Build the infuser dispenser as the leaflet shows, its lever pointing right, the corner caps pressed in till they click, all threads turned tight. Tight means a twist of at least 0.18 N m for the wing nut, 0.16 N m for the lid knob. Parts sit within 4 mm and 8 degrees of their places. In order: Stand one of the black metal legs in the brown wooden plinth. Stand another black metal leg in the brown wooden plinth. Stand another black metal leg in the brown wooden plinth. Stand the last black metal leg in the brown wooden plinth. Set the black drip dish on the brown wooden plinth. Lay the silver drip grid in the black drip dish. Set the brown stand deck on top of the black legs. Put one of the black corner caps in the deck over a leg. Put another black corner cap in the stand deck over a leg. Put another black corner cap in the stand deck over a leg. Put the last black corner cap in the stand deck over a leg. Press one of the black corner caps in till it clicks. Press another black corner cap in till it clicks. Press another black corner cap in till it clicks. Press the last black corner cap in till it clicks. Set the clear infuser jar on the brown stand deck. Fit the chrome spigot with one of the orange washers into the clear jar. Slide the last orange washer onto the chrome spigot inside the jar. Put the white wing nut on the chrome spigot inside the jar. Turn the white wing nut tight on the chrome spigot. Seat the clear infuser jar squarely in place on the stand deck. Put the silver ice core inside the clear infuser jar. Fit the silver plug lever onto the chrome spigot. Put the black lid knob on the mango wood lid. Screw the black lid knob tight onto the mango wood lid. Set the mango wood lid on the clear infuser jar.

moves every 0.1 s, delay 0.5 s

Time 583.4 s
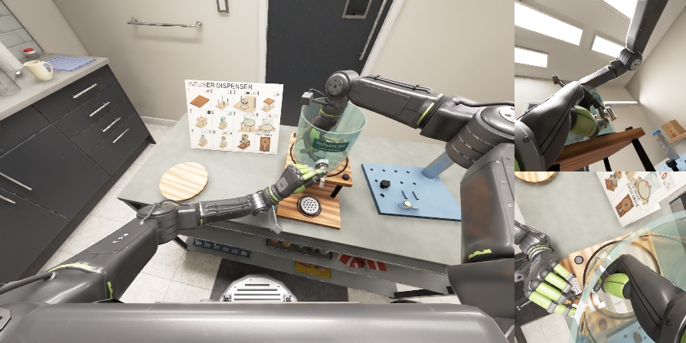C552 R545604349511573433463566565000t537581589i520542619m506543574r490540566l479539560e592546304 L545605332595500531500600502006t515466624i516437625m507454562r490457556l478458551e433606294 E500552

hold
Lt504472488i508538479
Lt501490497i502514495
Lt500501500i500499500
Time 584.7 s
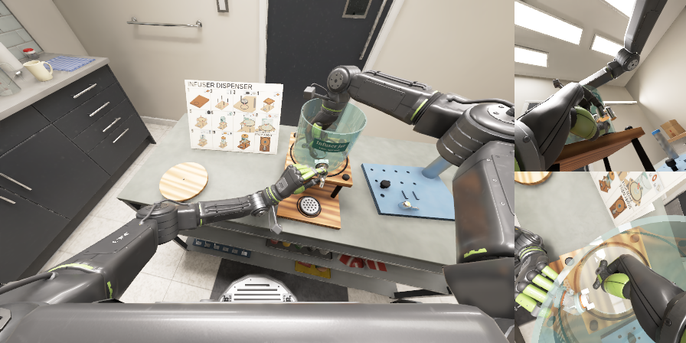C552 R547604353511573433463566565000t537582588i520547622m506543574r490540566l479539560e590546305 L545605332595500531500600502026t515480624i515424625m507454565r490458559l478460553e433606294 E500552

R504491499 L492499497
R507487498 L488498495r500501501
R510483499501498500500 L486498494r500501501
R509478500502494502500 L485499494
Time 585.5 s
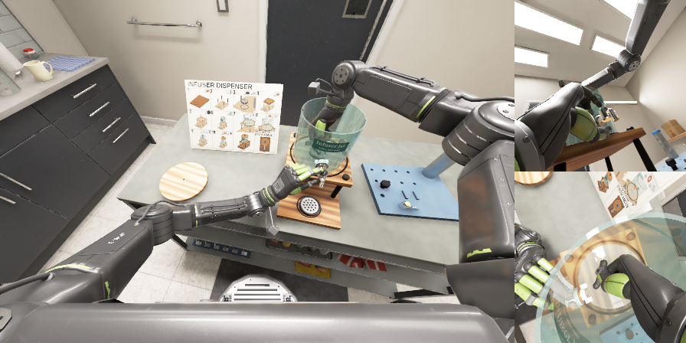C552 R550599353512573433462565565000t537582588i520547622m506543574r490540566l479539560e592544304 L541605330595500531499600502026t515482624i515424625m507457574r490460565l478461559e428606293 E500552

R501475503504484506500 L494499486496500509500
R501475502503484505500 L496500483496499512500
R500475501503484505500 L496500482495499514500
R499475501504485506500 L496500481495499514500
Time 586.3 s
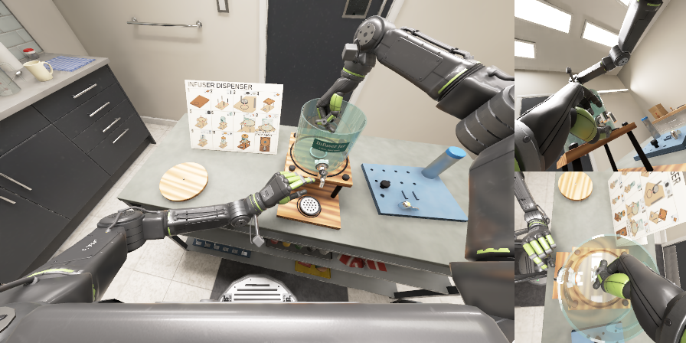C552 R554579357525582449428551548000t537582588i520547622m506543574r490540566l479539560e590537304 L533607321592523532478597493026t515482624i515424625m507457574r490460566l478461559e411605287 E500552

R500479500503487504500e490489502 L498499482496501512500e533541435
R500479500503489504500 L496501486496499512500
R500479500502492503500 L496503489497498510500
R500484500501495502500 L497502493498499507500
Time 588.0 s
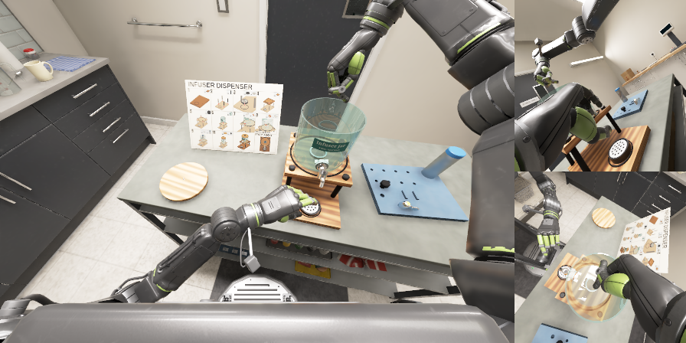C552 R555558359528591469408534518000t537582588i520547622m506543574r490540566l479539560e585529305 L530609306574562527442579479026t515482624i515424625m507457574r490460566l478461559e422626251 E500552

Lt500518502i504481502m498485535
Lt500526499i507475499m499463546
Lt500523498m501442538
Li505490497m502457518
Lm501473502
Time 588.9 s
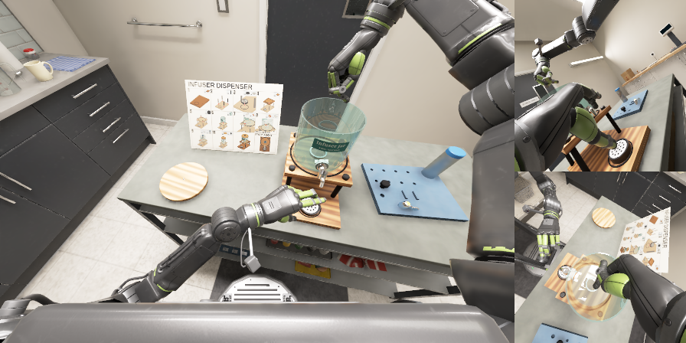C552 R555558359528591469408534518000t537582588i520547622m506543574r490540566l479539560e585529305 L530609306574562526442579479092t515511623i522401626m506405627r490460566l478461559e422626251 E500552

Rt496457536i502534506m498512533
Rt486423536i503550501m499541547
Rt487425521i502537498m501555538
Rt483444501i501526495m502549517
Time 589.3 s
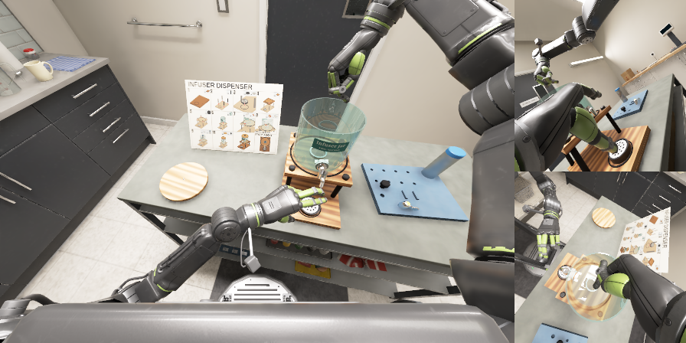C552 R555558359528591469408534518000t537582588i520548623m506543574r490540566l479539560e585529305 L530609306574562526442579479096t515512623i524399626m506394625r490460566l478461559e422626251 E500552

Rt489471495m502528502
hold
Rt497495499i500502500
hold
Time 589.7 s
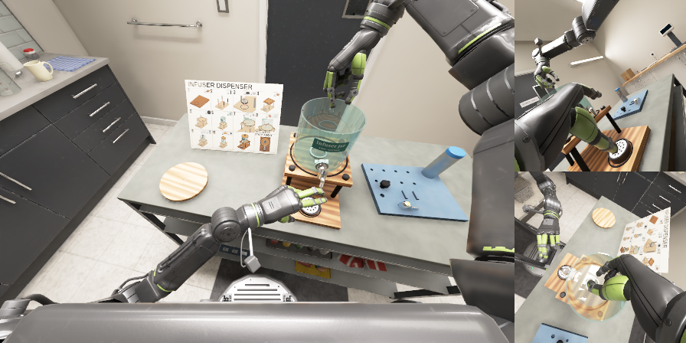C552 R555558359528591469408534518055t527517628i523595627m505578623r490540566l479539560e585529305 L530609306574562527442579479096t515512623i524399626m506394625r490460566l478461559e422626251 E500552

Rt499504501i500497501m500497500 Lt500496501i500499500m500502500
R496498499502500500500t500512501i500484501m500487500 L494494504t500484502i500509500m500512500
R492498499504498501500t500513501i500485501 L487488511t500484501
R487498501507497502500t500512500i500487500m500487500 L479482520501500501500t500488500i500509499m500512500
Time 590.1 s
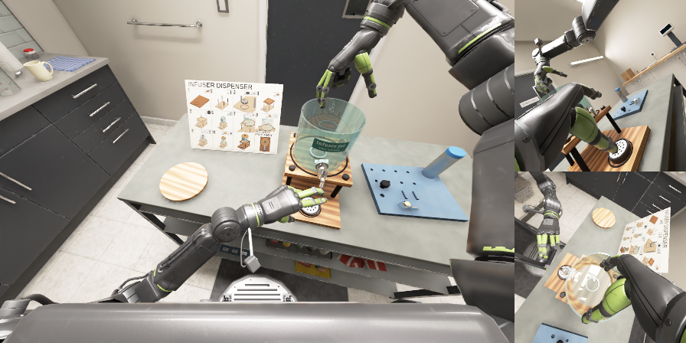C552 R555558359528591469408534518096t516488623i523606624m507606625r490540566l479539560e585529305 L530609306574562526442579479096t515512623i524399626m506394625r490460566l478461559e422626251 E500552

R484499502509496503500t500506499i500488500m500487500 L473477528501500502500t500491499i500508499m500512500
R483499502510496504500t500505498i500487500m500488500 L469473532501500503500t500487500i500510500m500512500e480483532
R483499502511495504500t500511500i500488500m500488500 L469473532t500486500i500512500m500512500
R483499502511495504500t500513500i500490500m500489500 L470473531501500502500t500488500i500512500m500512500
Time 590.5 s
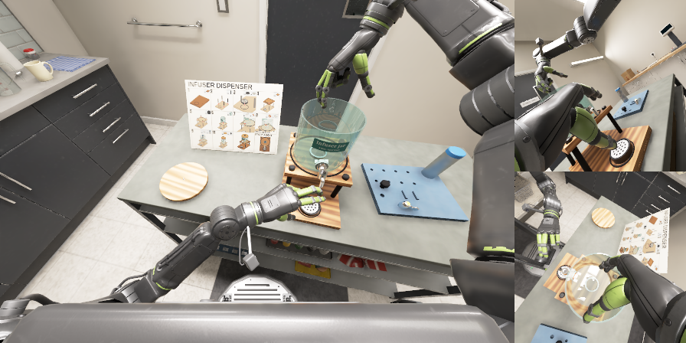C552 R554558359527592472407533518082t515497625i523593625m507595625r490540566l479539560e585529305 L528607309574562526442579479079t515499625i523407626m506403625r490460566l478461559e420625253 E500552

R483499502511496504500t500512500i500495500m500495500 L470473531501500502500t500501500i500500499m500501500
R483498502510496504500t500509500i500497500m500495500 L469473532501500502500t501488498i500506499m500507498r500500498l501500499
R483499502510495503500i500496499m500496499e504501497 L469472533501500502500t500498500i500504500m500505500r500501500l501500500
R483499502511495504500t500499500i500499500m500499500 L470473532501500503500t501485497i499510499m500509498r500500499l501500499
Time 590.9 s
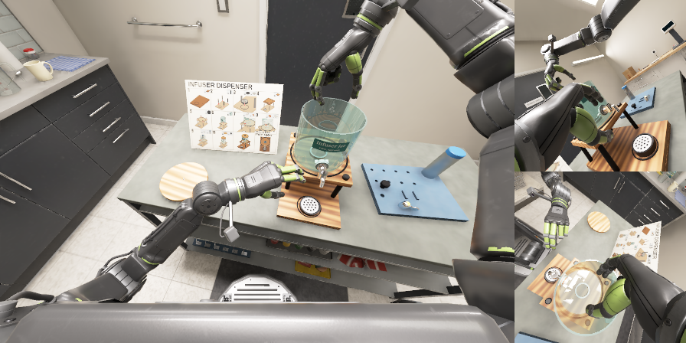C552 R546559362524597489404525516053t515510624i523577625m507579625r490540566l479539560e588530303 L514595324572564527439577480049t515483624i524420626m506419626r490460566l478461559e412619266 E500552

R483499502511496504500t500507499i500496500m500497500 L470473532502500505500t500503501i500500501m500500501l500501500
R484499502511496504500t502523494i499490498m499490497r500500498l501501498 L470472531503500510500i500500501m500500501r500500501l500500501
R484499502510495504500t500503500i500499500m500499500r500501500l501500500 L471471531505501516500r500500501l500500501
R484500502510495504500t499494501i501504501m500503501r500500501 L474473529507501522500
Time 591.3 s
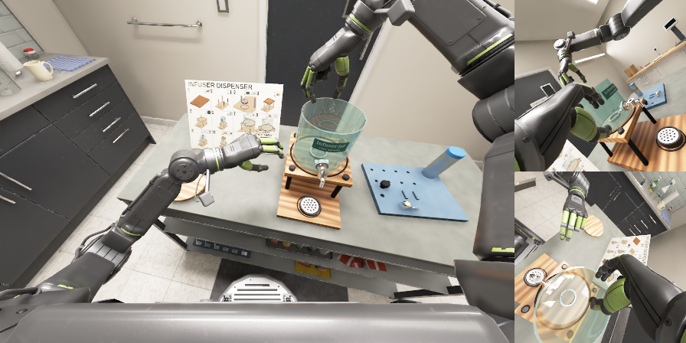C552 R540559364519598504403519513038t515520624i523572625m507573625r490540566l479539560e591531302 L503585336570566528437575481035t515476624i524426625m506426624r490460565l479461559e403608277 E500552

R484500502511495504500r500500501l500500501 L478476526508501525500
R484499502511496504500m500503501 L482479522509501526500
R484500502511496504500 L484481519509501526500
R484500502511495504500i500501500 L485482518509501526500
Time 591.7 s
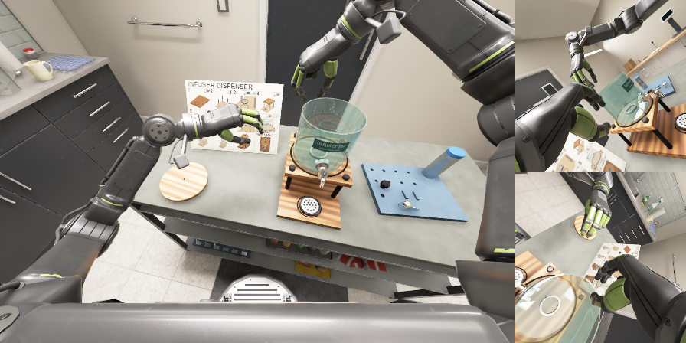C552 R533558366513597520401512509017t516534622i523565624m506566623r490540565l479539559e593533302 L490574350561573530427567485035t515478624i523427626m506428626r490460566l479461559e399595288 E500552

R484500502510495504500 L485483517509501526500
R486500502509496503500e501504500 L487484515507500523500
R489499501507497502500 L490488511506500518500
R494499500505498502500 L493492506504500511500
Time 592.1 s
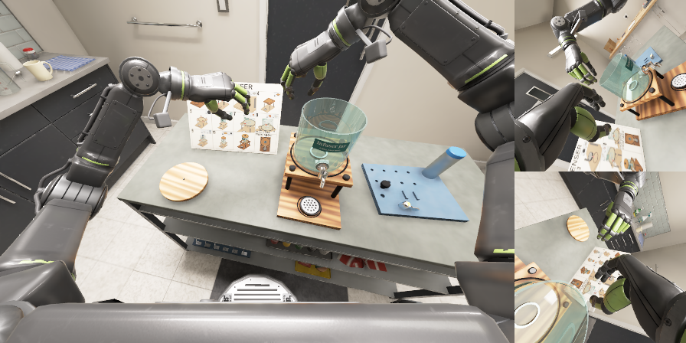C552 R525559368506593536400505504035t514522624i524572626m506572625r490540566l479539560e594536301 L481565361531586540407536494036t515479625i523428626m506428626r490460566l479461560e400576300 E500552

R497499499502499501500
hold
hold
hold
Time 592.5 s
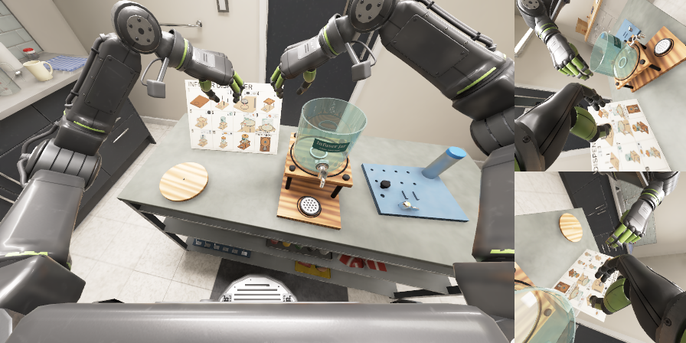C552 R519559370500588548400501498036t514521624i524572626m506572625r490540566l479539560e595538301 L474560368502587549400504497036t515479625i523428626m506428626r490460566l479461560e403561306 E500552

hold
R501499499 L501499499
R501500499 L501500499
hold
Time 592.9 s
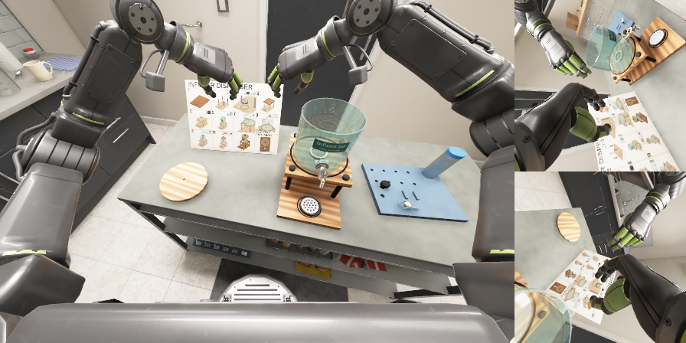C552 R518559370499587550400500497036t514521624i524572626m506572625r490540566l479539560e595538301 L473559368499587550400501497036t515479625i523428626m506428626r490460566l479461560e404560307 E500552

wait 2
B500498498
B499489488
B498475472
B496462457
B495455449
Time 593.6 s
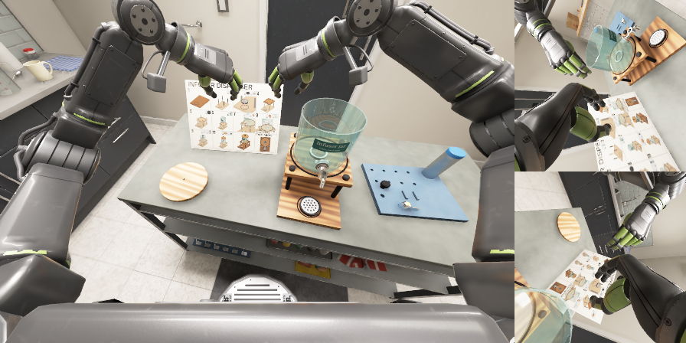C552 R519559370499587550400500497036t514521624i524572626m506572625r490540566l479539560e595539301 L473559369499587550400501497036t515479625i523428626m506428626r490460566l479461560e404560307 E500552

B495454449
L500498498 B497461457
B498474471
B499489487
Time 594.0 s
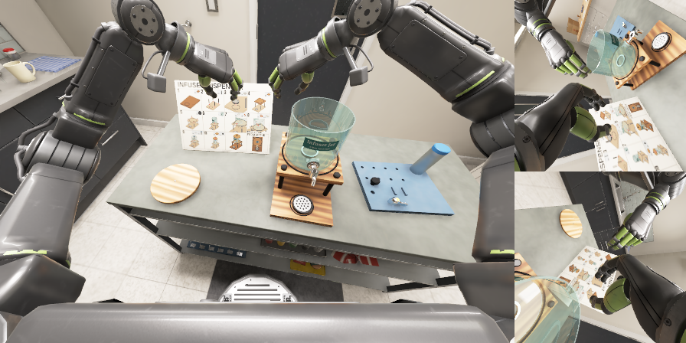C552 R520559370500587550400501497036t514521624i524572626m506572625r490540566l479539560e599539300 L475560368500587550400502497036t515479625i523428626m506428626r490460566l479461560e408560307 E500552

L488500500500500499500
hold
hold
hold
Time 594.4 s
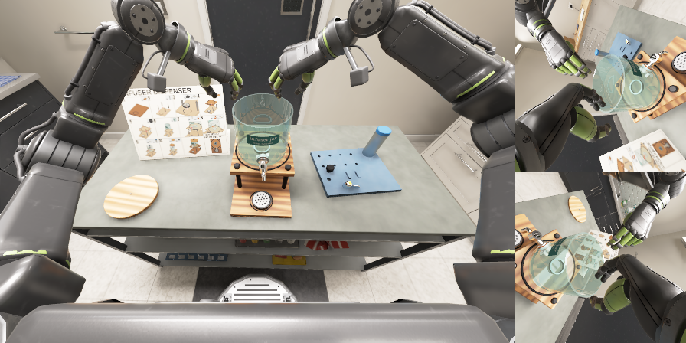C552 R518559370498587550400499497036t514521624i524572626m506572625r490540566l479539560e591538301 L472559368498587550400499497036t515479625i523428626m506428626r490460566l479461560e400560307 E500552

hold
hold
L499499498
hold
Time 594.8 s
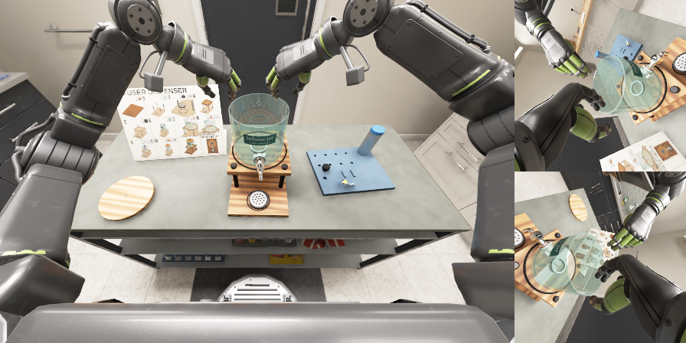C552 R519559370499587550400501497036t514521624i524572626m506572625r490540566l479539560e597538301 L473559369499587550400501497036t515479625i523428626m506428626r490460566l479461560e406560307 E500552

hold
R500510498500501500500 L500509499
R503521498 L503519498500501500500
R503526498500501500500 L503525498
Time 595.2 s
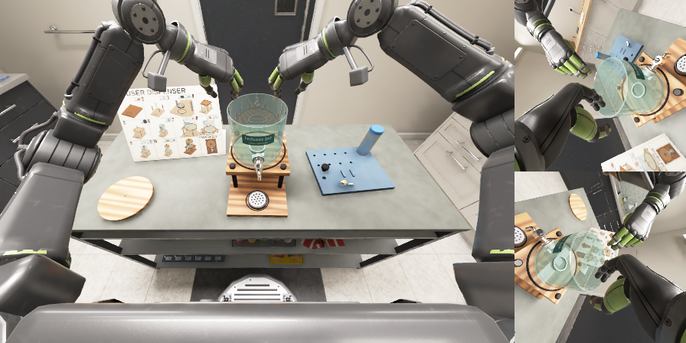C552 R519559370499587550400500497036t514521624i524572626m506572625r490540566l479539560e595539301 L473559369499587550400500497036t515479625i523428626m506428626r490460566l479461560e404560307 E500552

R501525499 L502524498
R500524499 L500522499
R499522499 L499519499
R500517499 L499516498
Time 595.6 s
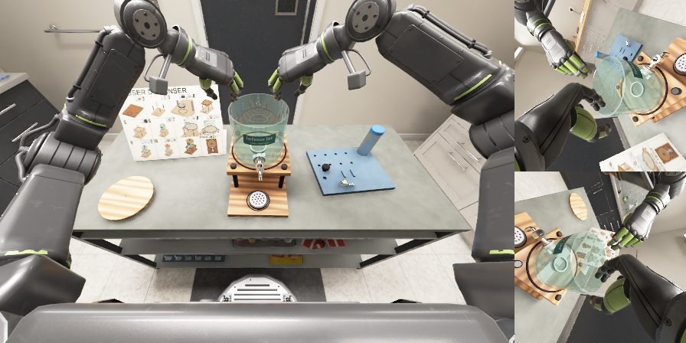C552 R519564370499587550400500498036t514521624i524572626m506572625r490540566l479539560e597541301 L474563369499587550400500497036t515479625i523428626m506428626r490460566l479461560e404563306 E500552

R500513498 L500513498
R500507498
L500501499
L500499499
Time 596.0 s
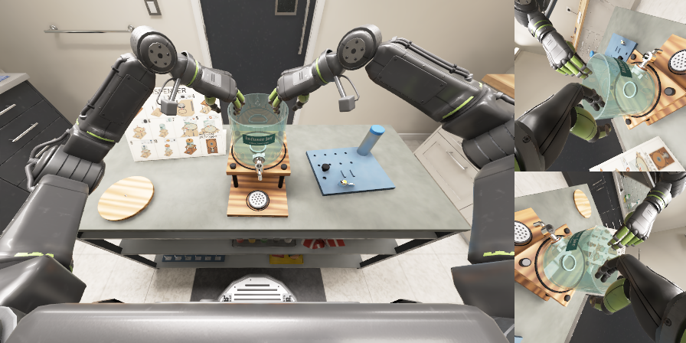C552 R519574370500587550400500499036t514521624i524572626m506572625r490540566l479539560e598546300 L474573369499587550400500498036t515479625i523428626m506428626r490460566l479461560e402568304 E500552

hold
hold
hold
Rt501505500i500494500m500495500 Lt500494500i500507500m500506500
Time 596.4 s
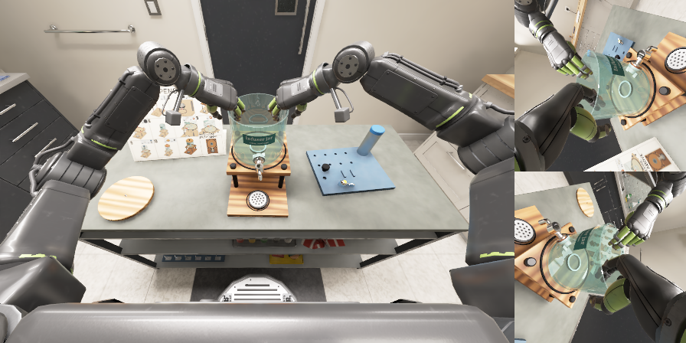C552 R519578370500587550400500498036t514521624i524572626m506572625r490540566l479539560e598548300 L474577369499587550400500498036t515479625i523428626m506428626r490460566l479461560e401571303 E500552

hold
Ri500494500m500495500 Lt500494500i500507500m500506500
Rt500504500i500494500m500495500 Lt500495500i500507500m500506500
Ri500494500m500495500 Lt500495500i500507500m500506500
Rt500503500i500493500m500495500 Lt500495499i500508499m500506499
Rt500504500i500493500m500495500 Lt500495499i500508499m500506499
Rt500504500i500493500m500495500 Lt500496500i500502499m500506500
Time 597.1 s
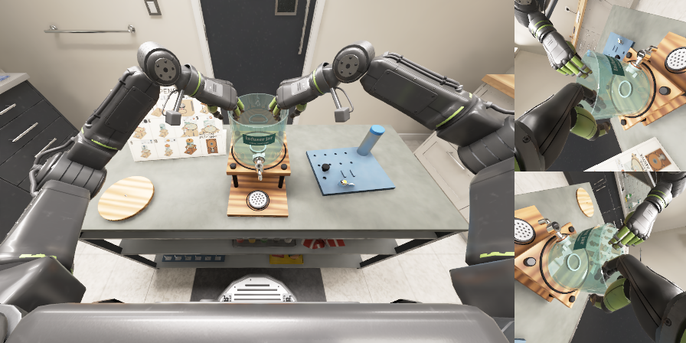C552 R519578370500587550400500498027t515526624i524567626m506567625r490540566l479539560e598548300 L474577369499587550400500498024t515473625i523435626m506434626r490460566l479461560e402571303 E500552

Rt500504500i500493499m500495500 Lm500505500
Rt500504500i500493499m500495500 Lt499497501m500499500
Rt500504500m500495500 Lt499496500m500499499
Rt500504500m500494500 Lt500495500
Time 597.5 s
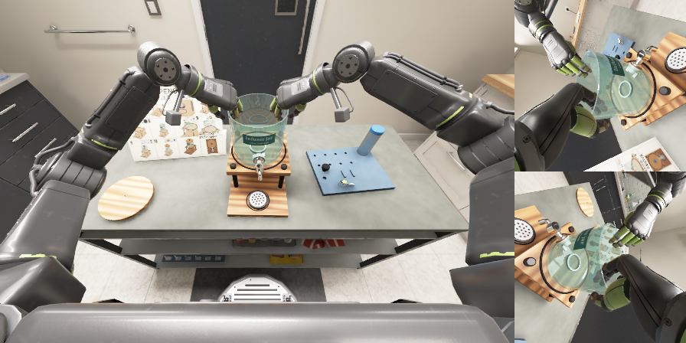C552 R519578370500587550400500498016t515529624i524559626m506561625r490540566l479539560e598548300 L474577369499587550400500498011t516467624i524442626m506441625r490460566l479461560e402571303 E500552

Rt500504500i499500500 Lt500494500
Rt500505498i498497499m500498498 Lt500496500
Rt501515495i497492497m499495496r500500498l500500498 Lt501494497i499504498m500504498r500500499l500500499
Rt503524489i496487494m499490493r500500497 Lt502486493i499509497m499509496r500500497l500500497
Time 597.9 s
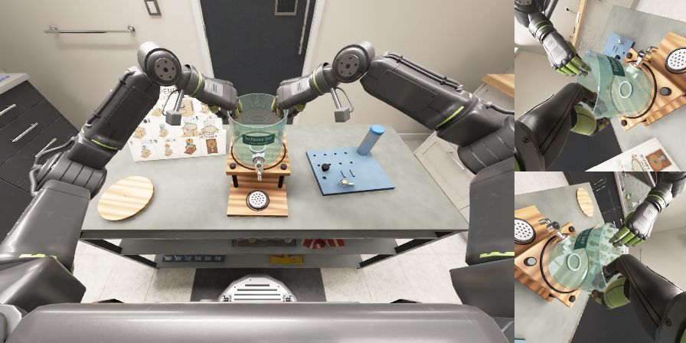C552 R519578370499587550400500498004t515534624i525551625m506554626r490540566l479539560e598548300 L474577369499587550400500498006t515463625i524441626m506441626r490460566l479461560e402571303 E500552

Rt503526489i496486494m499489494r500500497l501500497 Lt503477488i498513495m499513494l501500497
Ri497485493m499489494r500500497 Lt503477488i498513495r500500497
Rr500500497l501501497 Lr500500497l501499498
Ri501484493r500500497 Ll501500498
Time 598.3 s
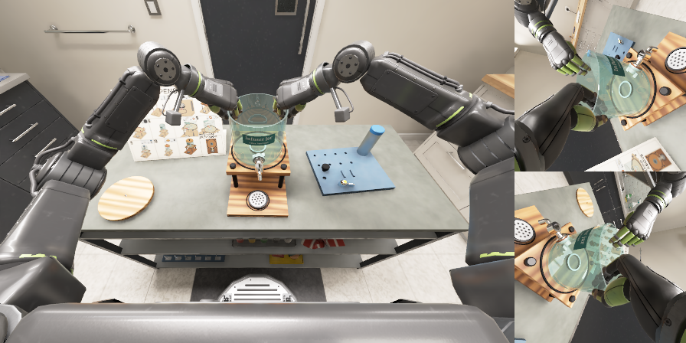C552 R519578370500587550400500498000t515537624i523551625m506552624r490540565l479539559e598548300 L474577369499587550400500498001t515458624i523442625m506442625r490460566l479461559e401571303 E500552

Rt504525489r500500497l500500498 Lt502478489r500500497l500500498
Rm500490495r500501497l500500498 Lr500500497l500500498
hold
Rt502525489i499486494r500501498l500501498 L499497498m499512494r500499497l500499498
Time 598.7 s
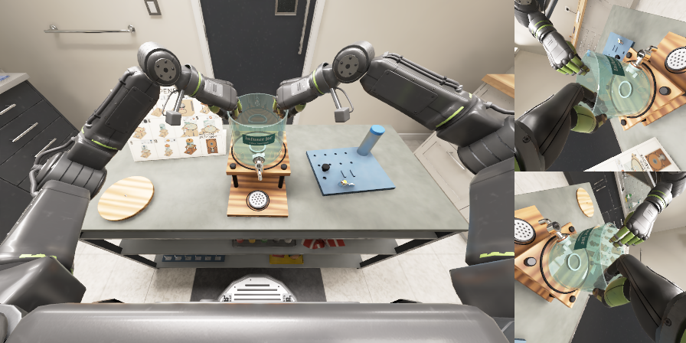C552 R519578370499587550400500498000t514537624i517550625m505551624r490540562l479539556e598548300 L474577369499587550400500498000t516456623i524443625m506443625r490460562l479460556e402571303 E500552

R500498498
hold
Ri493489495r499501499l500501499 Li497513495r500499499l500499499
hold
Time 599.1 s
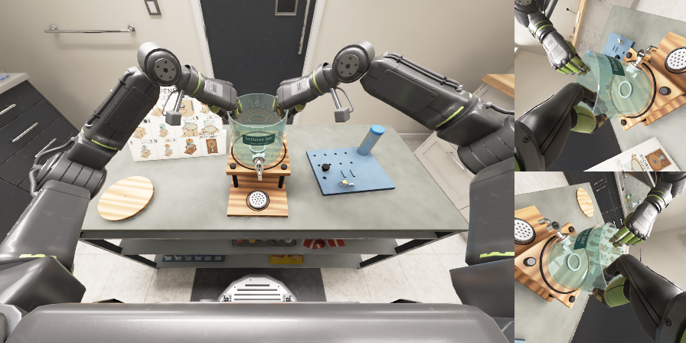C552 R519578370499587550400500498000t515537624i521550625m506551624r490541558l479540553e598548300 L474577369499587550400500498000t516456623i524443625m506443625r490460559l479460554e401571303 E500552

R501498499
R500495499i497486493r500501499 L499494499r499499499
R500492499e498493501 L499491499
R500490498 L499490499
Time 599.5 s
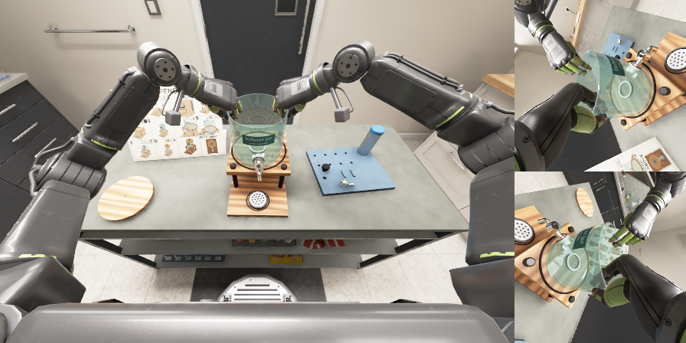C552 R519578370499587550400500499000t516537624i526550625m507551624r490541557l479541552e598548300 L474577368499587550400500498000t516456623i524443625m506443625r490459557l478459552e401571303 E500552

R500491498t500525489i493488495 L499491498
hold
hold
Ri495485493r500501500
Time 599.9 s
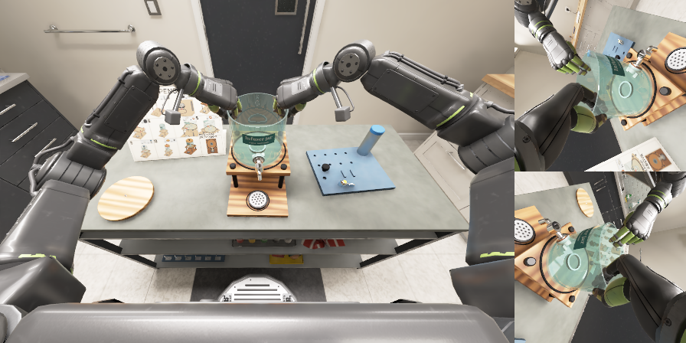C552 R519577370499587550400500498000t516538624i527550625m507551624r490542556l478542551e598547299 L474575368499587550400500498000t516456623i524443625m506443625r490458556l478458551e402570303 E500552

Lt502479490r500499500
R501497497i498484492 L500497498
R503496494500503500500i501483492 L502496499500503500500
R505494492501506500500 L504494500500505500500
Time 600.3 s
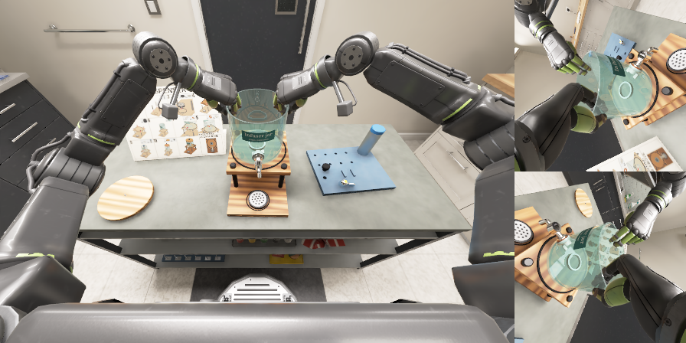C552 R519575370499587550400500498000t515538624i523551626m507551625r490542556l478542551e598545300 L474573368499587550400500498000t516456623i524443625m506443625r490458556l478458551e402569304 E500552

L503495500500504500500
R501497496500502500500t500525489i498485493
R500498498
R500498498500500500500i497487494
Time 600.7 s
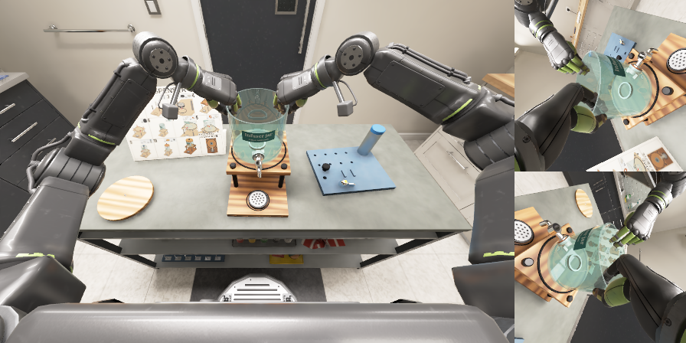C552 R520574369500587550400500500000t515538624i519551625m506551624r490543556l478542551e599545299 L474573369500587550400500500000t516457623i524443625m506443624r490457556l478458551e403568304 E500552

Ri494490496m499491495
R500501499 L499501499
R500504500 L498503499
R500506500i495487494 L498506499
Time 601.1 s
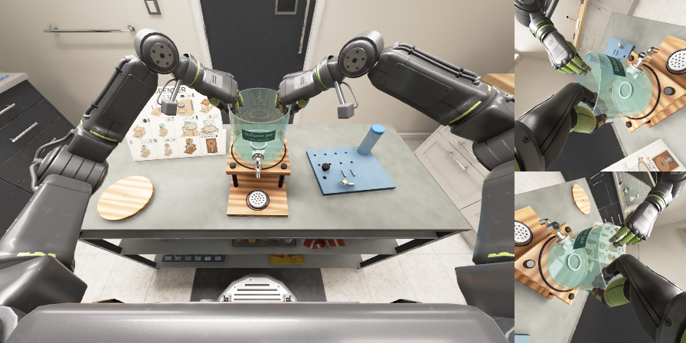C552 R520574368502587550400500504000t517537624i527550625m507550624r490543556l478542551e600544298 L475572369502587550400500503000t516457623i524444625m506443625r490457556l478458551e403568305 E500552

R500506499 L499506499
R500507498 L499507498t501479490i497514494l500500499
R500506498 L499506498
R500504497
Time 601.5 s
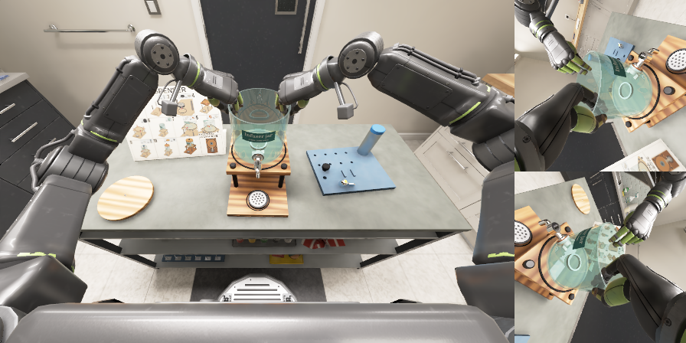C552 R520575368502587550400500504000t517538624i525551626m508551625r490543556l478542551e600545298 L475573369502587550400500503000t515457623i524444625m506443624r490457556l478458551e403568305 E500552

R501504498
R501504498499499499500
hold
R501504498
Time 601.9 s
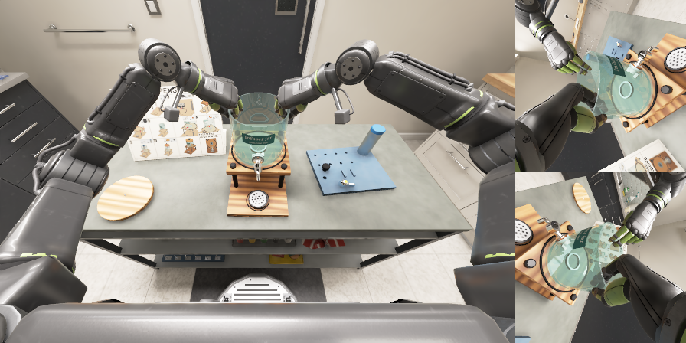C552 R520577369501586551400499504000t517538624i527550625m508551624r490543556l478542551e600546298 L475577369502586550400501503000t515457623i525444625m506444624r490457556l478458551e403570304 E500552

R501503498
R501499498 L500497499
R501495498 L500493499
R501491498 L500489499
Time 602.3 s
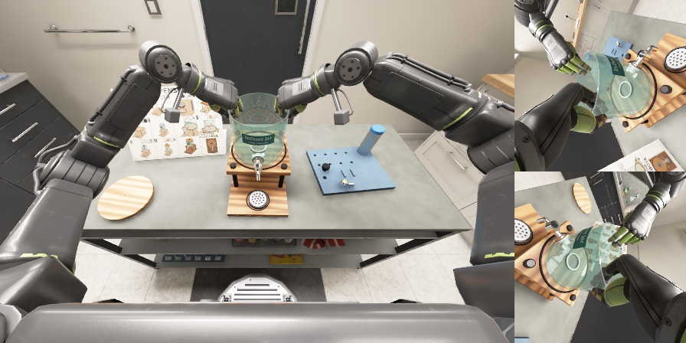C552 R520577369501586551400499504000t517538624i527550625m508551624r490543556l478542551e600546299 L475577370502587550400501503000t515457623i525444625m506444624r490457556l478458551e403571304 E500552

R501488498 L499487498
R500491497 L499489497
R500495497
hold
hold
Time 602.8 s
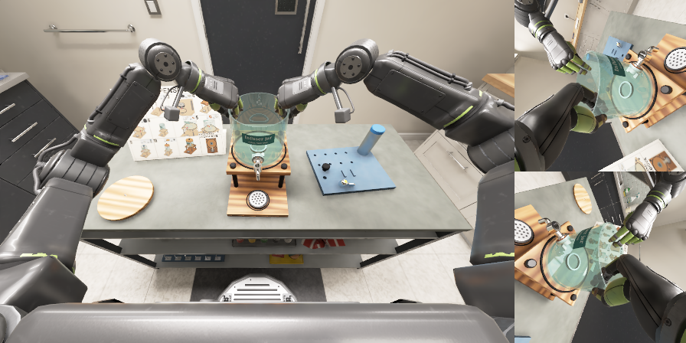C552 R520576368502587550400500504000t517538624i527551625m508551624r490543556l478542551e600546298 L475575369502587549400500503000t515457623i525444625m506444624r490457556l478458551e403569304 E500552

R501500499i493487494m497491496 L500499499
R502502499 L500501499
R502504499 L500503499501499500500
R501505499t500524489i495484493 L500504499
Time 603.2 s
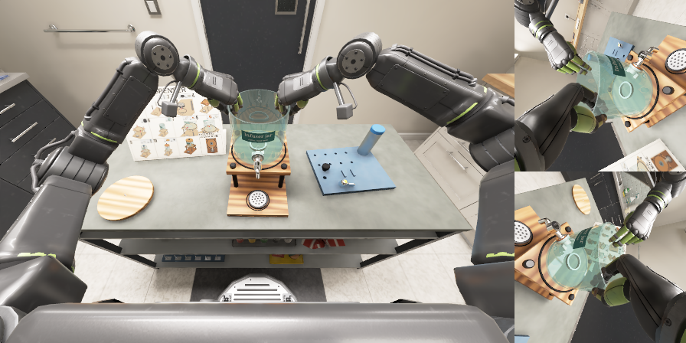C552 R520574368502587550400500504000t517538624i527551625m508551624r490543556l478542551e600545298 L475573369502587550400500503000t515457623i525444625m506444624r490457556l478458551e403568305 E500552

R500505498 L500504498i496515493
R500504498 L499503498
Rt500526488i493488494m500493496 L499503498
L499503499
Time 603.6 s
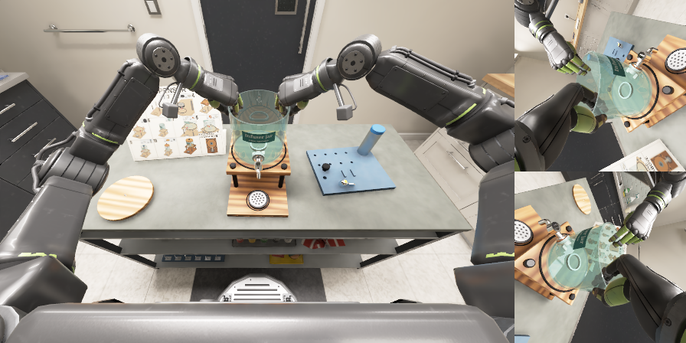C552 R521576369502587550400500503000t515538624i523551626m506552625r490543556l478542551e600546298 L475575369501587550400500502000t515457623i525444625m506444624r490457556l478458551e403569304 E500552

hold
hold
R501500498 L499498499
R501495498 L499494499
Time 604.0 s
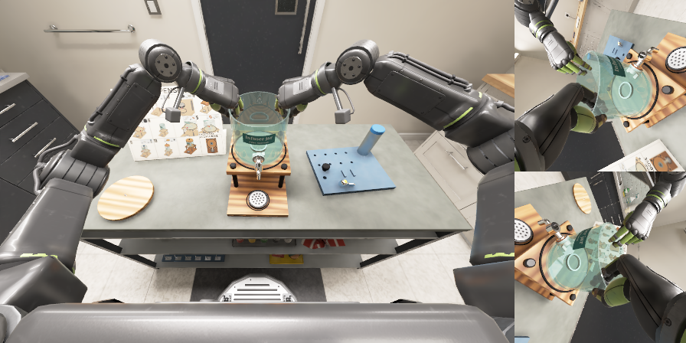C552 R520577369501586551400499504000t516537624i528549625m506550625r490543556l478542551e600547299 L476576370502586551400501502000t515457623i524444625m506444624r490457556l478458551e403570304 E500552

R501491498i492487494 L500490499
R501488498 L499487498
R501491497i492485493 L499489498
Lt502480490
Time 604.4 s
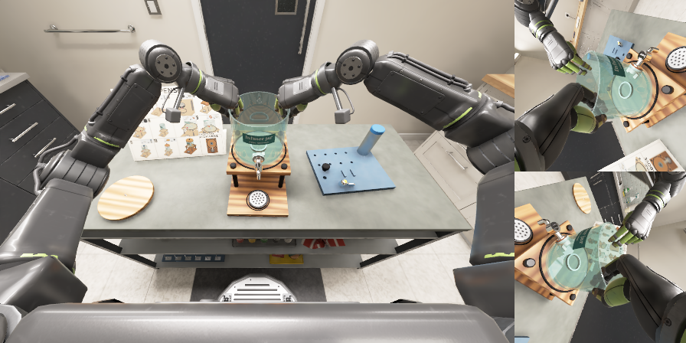C552 R520577369501586550400500504000t516538624i528550625m507551625r490543556l478542551e600547299 L475576370502586550400501502000t515457623i524444625m506444624r490457556l478458551e403570304 E500552

Rt500524489i494483492
R500498499
hold
R501500498 L499500497
